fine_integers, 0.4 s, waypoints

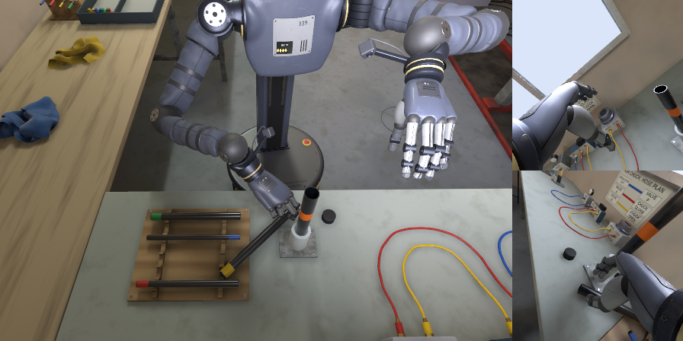R 581 -105 826, 11 22 -97, 77 60 22, 42, tips 15 18 124, 24 75 125, 6 75 125, -10 40 66, -21 39 60. L 653 74 1111, 47 -16 -87, -82 28 -50, 96, tips 15 12 123, 21 -106 124, 4 -106 125, -13 -107 122, -28 -104 102. Base. Camera 927 -221 1530, -56 7 -83, 14 99 -1
58116,-10544,82609,13473,28027,3863,4221,1507,1784,12404,2358,7507,12548,623,7502,12547,-960,4002,6565,-2148,3886,5971,65322,7427,111067,-16112,22594,-6030,9600,1507,1199,12309,2108,-10566,12423,399,-10620,12530,-1253,-10690,12154,-2813,-10437,10222,0,0,0

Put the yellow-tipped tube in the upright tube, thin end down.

58166,-10358,78322,13415,28047,4207,4174,1516,1792,12405,2374,7459,12528,620,7508,12544,-964,4002,6567,-2117,3893,5950,65302,7411,111078,-16112,22595,-6035,9600,1507,1199,12309,2108,-10565,12424,399,-10619,12530,-1253,-10689,12154,-2813,-10437,10222,2,0,0
